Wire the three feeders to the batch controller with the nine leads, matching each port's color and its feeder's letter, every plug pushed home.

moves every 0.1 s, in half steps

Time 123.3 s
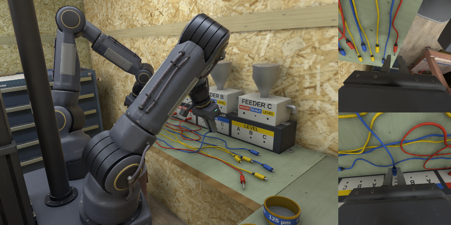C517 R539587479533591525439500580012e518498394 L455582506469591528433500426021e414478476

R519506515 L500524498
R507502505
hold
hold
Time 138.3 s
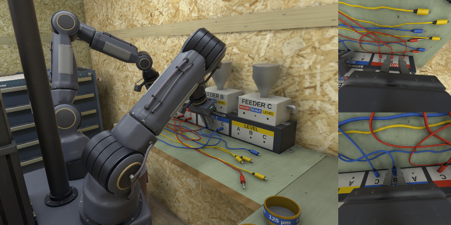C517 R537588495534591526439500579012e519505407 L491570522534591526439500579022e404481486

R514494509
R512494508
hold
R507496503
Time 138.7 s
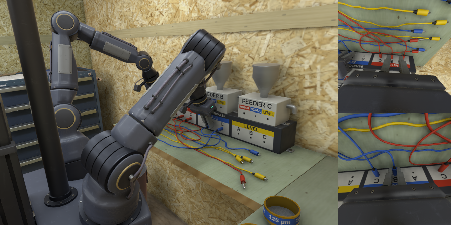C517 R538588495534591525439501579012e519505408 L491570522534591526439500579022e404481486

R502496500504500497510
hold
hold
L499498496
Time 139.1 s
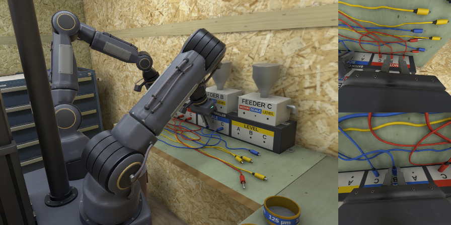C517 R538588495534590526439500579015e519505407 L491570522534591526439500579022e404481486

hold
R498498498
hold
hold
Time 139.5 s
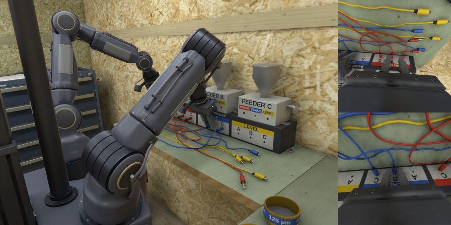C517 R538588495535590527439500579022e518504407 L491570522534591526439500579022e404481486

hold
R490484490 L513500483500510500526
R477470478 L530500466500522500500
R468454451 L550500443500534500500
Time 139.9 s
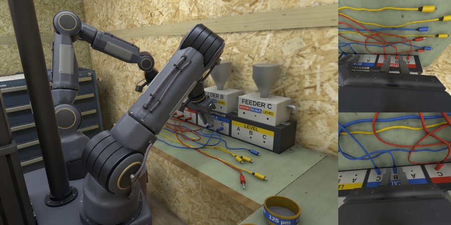C517 R535584493535590527439500579022e517502405 L495570518536591522447500585022e406481487

R467450427e486456429 L562500431500538500500
R479456404 L572502419500542500500
R493472393498500502500 L573504416500542500500
R508488388 L571504417500542500500
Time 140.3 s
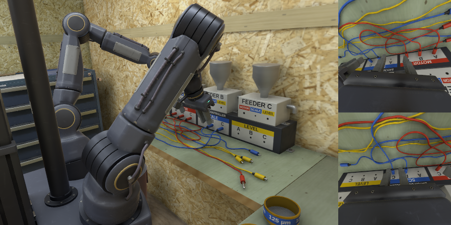C517 R532576474534590527439500579022e513493389 L509571502540591511474500596048e414483489

R517496389 L570502419500542500500
R523502387 L571502417500542498500
R523504389 L572502419500542498500
R525506389 L570502419500542498500
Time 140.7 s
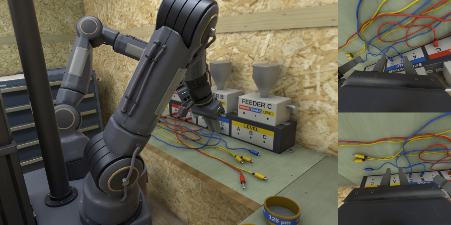C517 R536577451534590527439500579022e507487370 L524572485542591499503500600048e426486490

R525506389 L568502419500542500500
R524506393 L566502420500542500500
R523506389 L569502417500542500500
R524504393 L568502421500540498500
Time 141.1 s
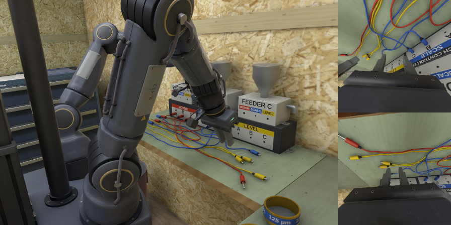C517 R542578429534590527439500579022e494483356 L538572469539591487532500595048e440493491

R523504391498500500500 L568502419500542498500e575550499
R524504393 L566504422500542498500
R523504398 L566504422500542500500
R517502419 L564504422500542500500
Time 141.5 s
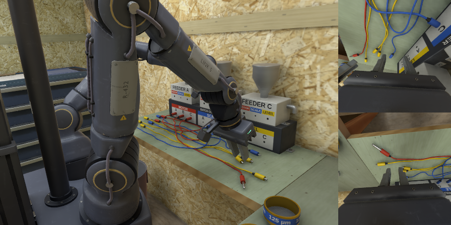C517 R547580407534590526439500579022e480480351 L552573452533591475559500581048e456504489

R511502443 L564510422500540498500
R504500471 L557528430500540498500
R502498487 L549546439500540498500
L529552464500532498500
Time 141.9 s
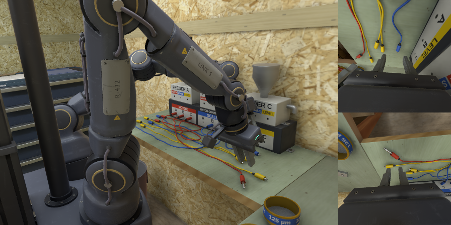C517 R548580402533591526439500579022e477479351 L564581439525591467580500561048e472518480

L509544486500520498500
L500524498
L498508500500504500500
L498498500
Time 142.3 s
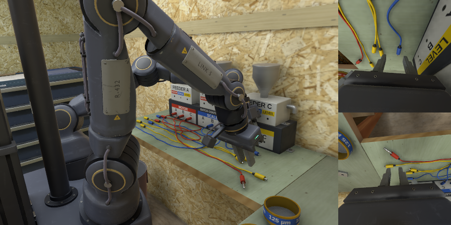C517 R548580402533591526439500579022e477479351 L564585438523591465583500555048e475524479

hold
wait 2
L496498503
R496500503
L496498503
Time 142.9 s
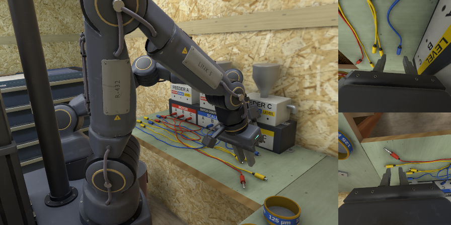C517 R548580402533591526439500579022e477479351 L564585438523591465583500555048e475524479

hold
hold
hold
L496506501
L495512503
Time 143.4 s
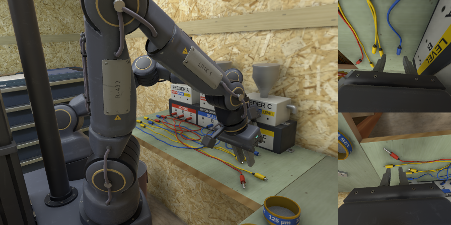C517 R548580402533591526439500579022e477479351 L564586438523591465583500555048e475524479

L493518504
L495518503498502498500
L496518501
L498516500
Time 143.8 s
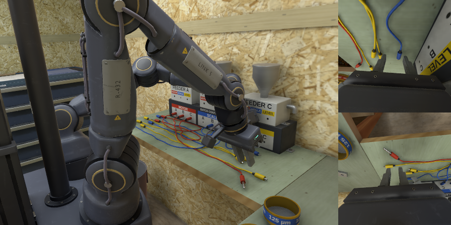C517 R548580402533591526439500579022e477479351 L563590439523590464584500554048e475525481

L498518500
L498518500
L498512500
hold
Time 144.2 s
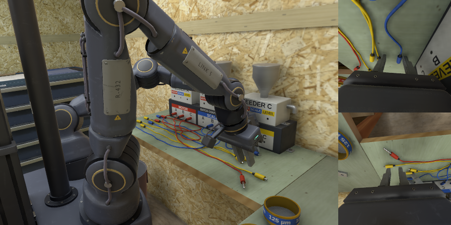C517 R548580402533591526439500579022e477479351 L563593439523590464584500554048e476526482

L496498501
L496498501500500500460
L496498501500500500460
L498498500500500500460
L498498500500500500460
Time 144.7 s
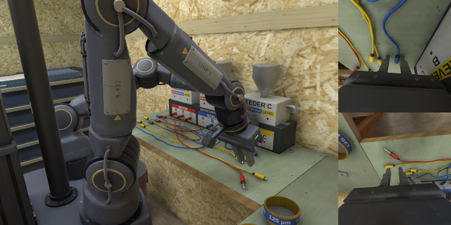C517 R548580402533591526439500579022e477479351 L563593439523590464584500554021e476526482

L498498498500500500472
hold
hold
hold
R498498500500504500500 L496480503
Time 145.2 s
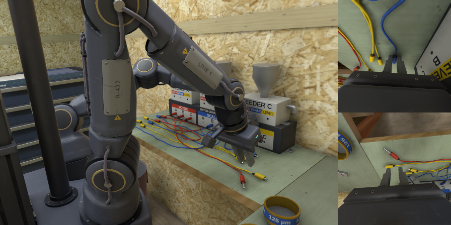C517 R548580402533591526439500579022e477479351 L563593439523590464584500554012e476526482

R498498502500512500500 L495458505500498500500
R498498502500524500500 L488438511500492500500
R500498500500532500500 L481432518500484500500
R500498500500538500500 L477428527500472500500
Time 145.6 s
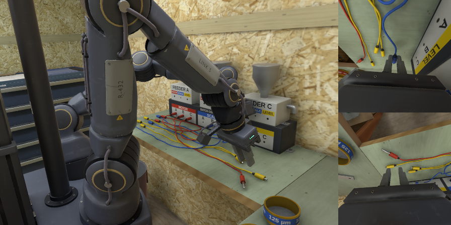C517 R548580402537591520454500589022e478479351 L561581441526590466579500561012e472519482

R500498500500542500500 L474430532500464500500
R500498500500542500500 L469438537500460500500
R500498500500542500500 L463444542500458500500
R500500500500542500500 L457458551500458500500
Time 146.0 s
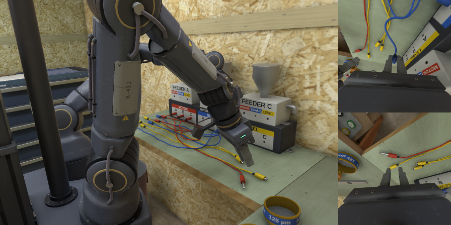C517 R549580402541591508481500598022e481480351 L555569449535590475558500581012e461506485

R498500500500544500500 L452472556500460502500
R498500498500544500500 L447488560500460502500e440456516
R498500498500542500500 L447498560500458500500e440460514
R498500498500542498500 L445504560500458500500
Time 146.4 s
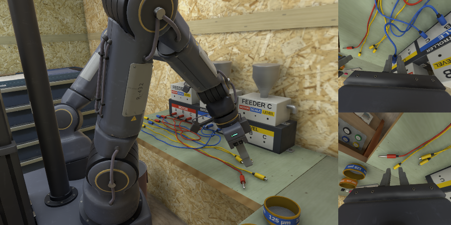C517 R549581402541591495511500599022e487481352 L544567461540590486532500595012e448496488

R498500498500542498500 L445504562500458500500
R496502499502542500500 L445504560500460502500
R496502499502542500500e538514509 L445504560500460502500
R496502499500542500500 L445504560502458500500
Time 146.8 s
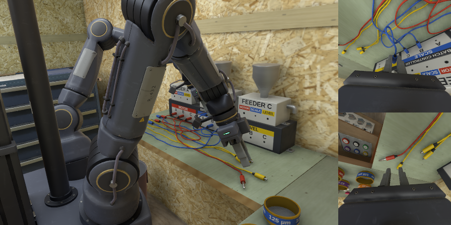C517 R548581402539591483541500591022e494483354 L533568474542591498503501600012e437489487

R497502496500540500500 L447504560502458500500
R496502499500540500500 L445504560500458500500
R495502497500542500500 L445506562500458500500
R496502499500542500500 L447514563500458500500
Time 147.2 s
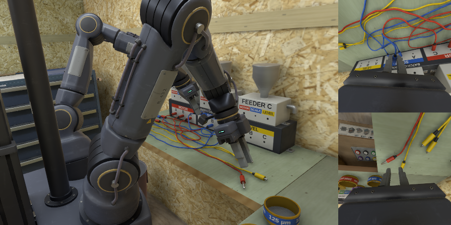C517 R548582401532591473565500576022e501486357 L523570487541590511473500596012e428484485

R495502497500542500500 L455524562500458502500
R494504499500542500500 L474540554500460502500
R494502499500542500500 L491554547500460502500
R496502499500542500500 L509564535500466500500
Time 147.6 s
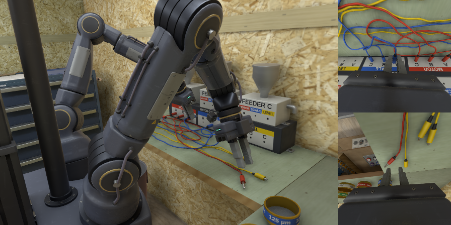C517 R547582401522591464585500553022e506488361 L518579497535591522447500585012e429484483

R495502497500542500500 L522562528502472500500
R494502499500542500500 L527548525502484500500
R493504497500542500500 L529528523500492498500
R494502499500540500500 L515510515
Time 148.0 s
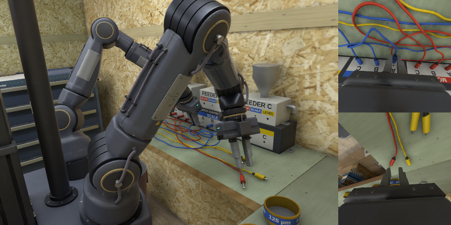C517 R546583401511591459597500525022e510490364 L524588503533591526438500579012e440489482

R494502499500540500500e522514508 L505502505
R494502499500540500500
R494504499500542500500
R494502499500540500500
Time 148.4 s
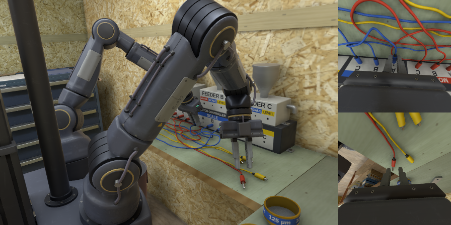C517 R546584401498591458600500496022e514492365 L525588503534591526439500579012e441489482

R494502499500532500500
R496504499500522500500
R498506500500512500500
hold
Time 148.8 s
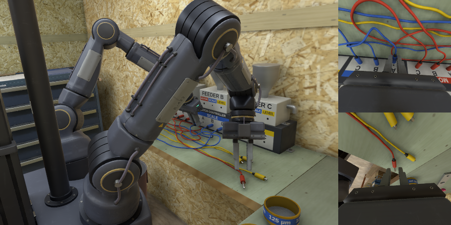C517 R545585401492591459598500482022e515493366 L525588503534591526439500579012e441489482

hold
R498498500500500498500
hold
hold
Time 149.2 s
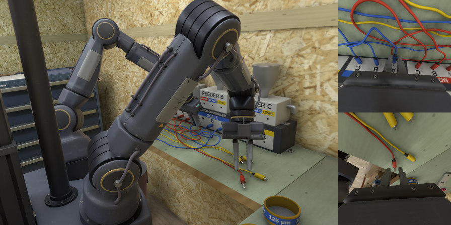C517 R545585401493591458598500482022e515493367 L525588503534591526439500579012e441489482

hold
hold
hold
L500498498
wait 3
R498504498 L500498502
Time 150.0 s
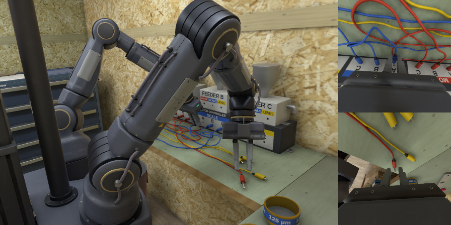C517 R545585401493591458598500482022e515493367 L525588503534591526439500579012e441489482

R498510498 L501498506502500500500
R498514498 L504498507
R498514498 L505498507
R498514498500500502500 L507498507
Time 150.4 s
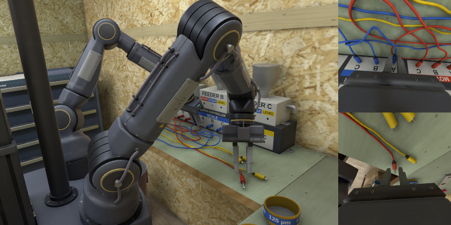C517 R545588401493591458598500482022e516494367 L526588504534590526439500579012e442490482

R498512498 L508498509
R498512500 L512498510
R498514500 L515498513502500498500
R498516500 L515498513
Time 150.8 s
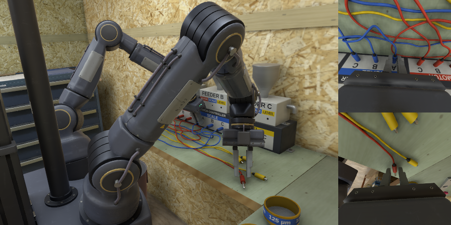C517 R545591401492591459598501482022e518495368 L528588506533591526439500579012e443491483

R498516500 L514496511501500496500
R498512500
L510496510503500495500
L505498507
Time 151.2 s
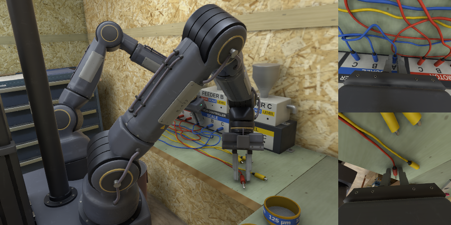C517 R545593401492591458598501482022e519496368 L528588506533591526438500579012e444492484

R500500500500500500478 L503498504502500498510
L500498502
hold
hold
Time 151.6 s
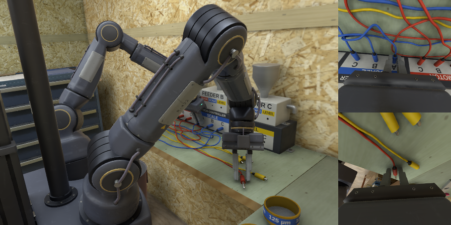C517 R545593400492590458598501482021e519496368 L528588506533591526438500579012e444491484

hold
hold
hold
hold
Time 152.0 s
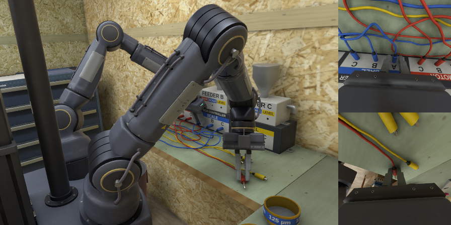C517 R545593400492591458598500482012e519496368 L529588506534590527438500579022e444491483

hold
R495482503 L489486494
R493464505500498500500 L479474488
R492448512500492500500e484486493 L473468485500498500500
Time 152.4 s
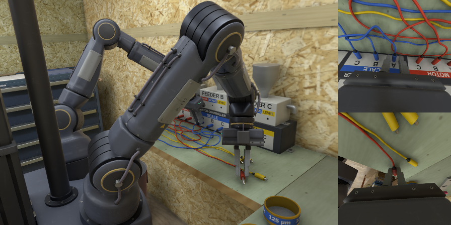C517 R545589401493591458599500483012e517494368 L526585505534590527438500579022e441490483

R488444523500482500500e483488495 L467470488500494500500
R487446529500472500500 L464474495500488500500
R485450536500464500500 L463476497500482500500
R483452540500460500500 L462476501500476500500
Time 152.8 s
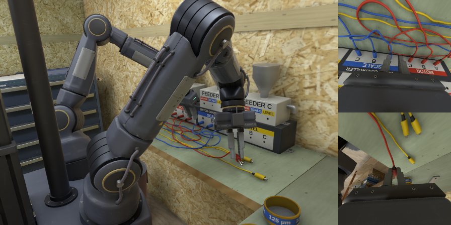C517 R542578408501591458600501504012e513491368 L519579503531590530431500572022e435486480

R482460542500460500500 L458480506500474500500
R479466549500458500500 L457484511500472500500
R478472553500458500500 L456488515500470500500
R476480554500460500500 L459490518500470500500
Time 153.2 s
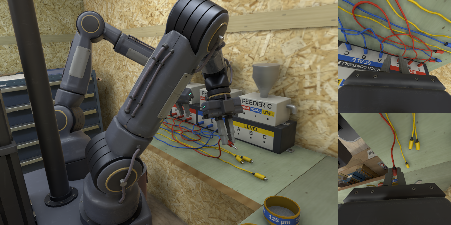C517 R538572418514591460594501533012e511490371 L511576506525590536418500557022e430483477

R476486556500460500500 L460492522500472500500
R474490556500458500500e509504525 L462494524500472500500
R473490558502458500500e511506524 L460496526500470500500
R475492558502458500500 L462498526500470500500
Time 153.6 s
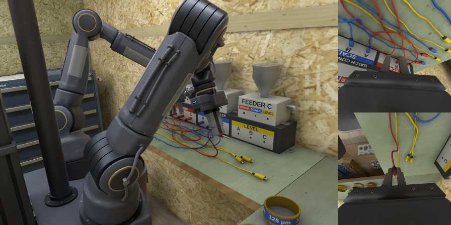C517 R533570430525591466580500559012e512490375 L503576511517590540408500538022e428481476

R475492558500458500500 L462498526500472500500
R475492558500458500500 L462500526500472500500
R473492558502460500500 L460500526500470500500
R473492558502460500500 L462500524500470500500
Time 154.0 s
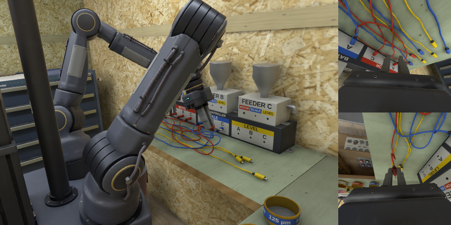C517 R528568442534591475559500580012e513491381 L496576517508590542402501518022e426481476

R473490558500458500500 L462498526500470500500
R473490560500458500500e508512531 L462498526500472500500
R473490560502458500500 L462500526500472500500
R473492558502460500500 L462500526500470500500
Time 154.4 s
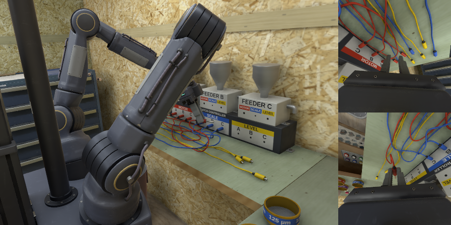C517 R523567455540591486533500594012e514493388 L488576522500590543400501498022e425481476

R473492558500460500500 L462498526500470500500
R473492558500458500500 L462498524500472500500
R471492561500458500500 L462500524500472500500e498502513
R471492561502458500500 L462500524500470500500
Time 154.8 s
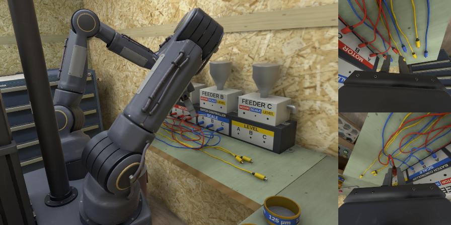C517 R518565467542591498504500600012e514494394 L481576527491590542403501477022e425481477

R471492561502458500500e506516531 L462498526500470500500
R473490560502458500500e506518531 L462498524500470500500
R476492562500458500500e506518531 L462500524500472502500
R482494563500458500500e504518532 L464500523500472500500
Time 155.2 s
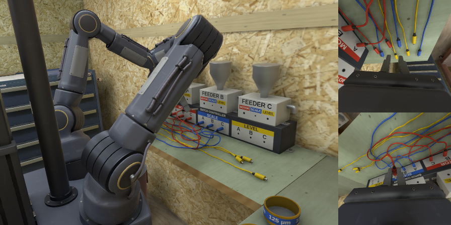C517 R512564480540591510474500597012e515497400 L473576533482590539410500457022e425481479

R490498563502458500500e508520529 L464500523500470500500
R506500560502460500500e515524524 L464498523500472500500
R519502555502460500500 L463498521500474500500
R534506548500464500500 L464498523500478500500
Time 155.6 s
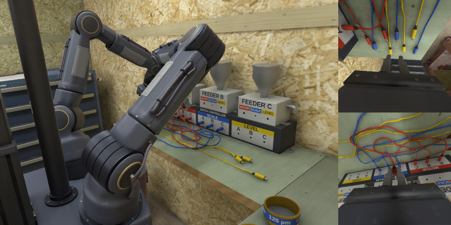C517 R515564493536591522448500585012e517502405 L466576538475591534420501441022e425482480

R540508539502472500500 L464498523500484500500
R539508531502482500500 L468498523500490500500
R532508526 L471500518
R519502515 L482500512
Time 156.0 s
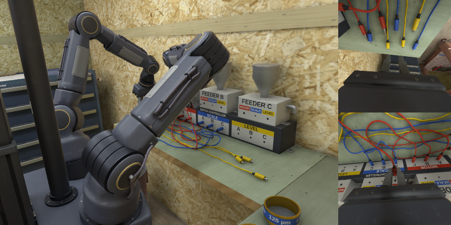C517 R522566499533591526439500579012e520506407 L460576542473591532424500436022e423482482

R507500505
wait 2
L500498498
hold
R499498496
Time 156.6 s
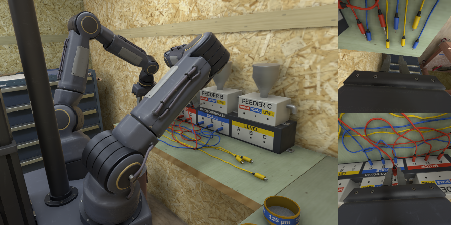C517 R523566499533591526439500579012e521507408 L459576543473591533423500436022e423482482

hold
L499498496
hold
L500498498
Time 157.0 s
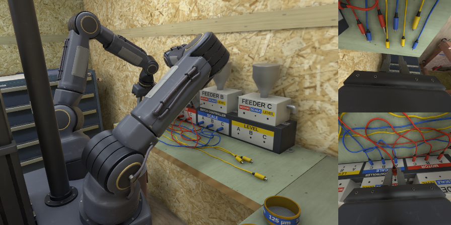C517 R523566499533591526439500579012e521507408 L459576542473591533423500436022e423482482

hold
R502498498 L500498498500498500500
R506496499500498498500 L500498498
R509496502
R509498504
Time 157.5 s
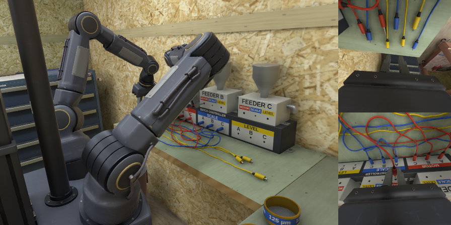C517 R524566499534590526438500579012e521507408 L460576542473591532424500435022e423482482

R509498506
R509498506
R512498508e506514509
R517498513
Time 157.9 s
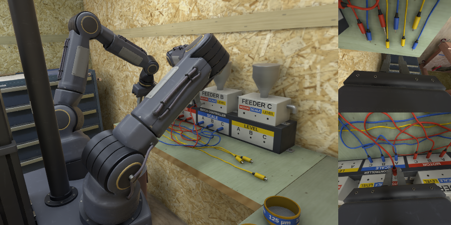C517 R526566501534591526438500579012e521508409 L460576542473591532424500435022e423482482

R522498516502500500500
R521498514
R519498515502500498500
R519496515504500497500
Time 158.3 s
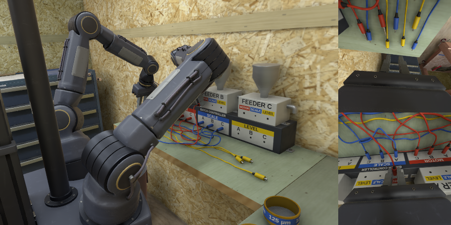C517 R530566504533591526438500579012e521510411 L460576542473591532424500435022e423482482

R514496511
R512496508504500497500
R509496506
R504498501504500497500
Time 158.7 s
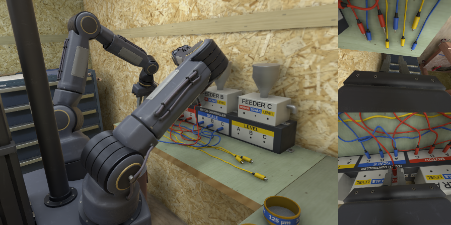C517 R530566504534591526438500579012e521511412 L459576542473591532424500435022e423482482

R502498500502500500510
hold
hold
hold
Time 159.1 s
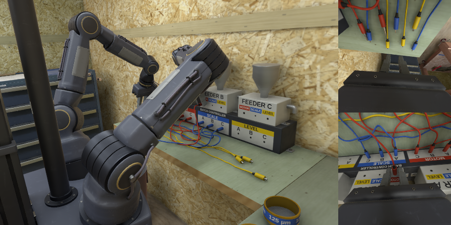C517 R531566505533591526439500579022e521511412 L460576543473591532424500435022e423482482

hold
hold
hold
hold
R488484490
